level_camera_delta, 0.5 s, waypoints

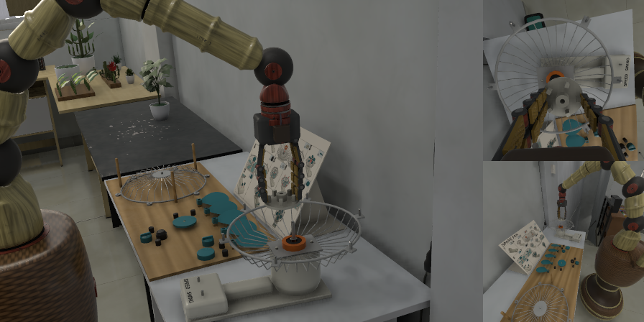R 45 495 1182, -1 100 1, -98 -1 -21, 60. Base. Camera 1476, -3 33 94, 100 8 0

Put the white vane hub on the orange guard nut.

R519538491500500499491 B500500500
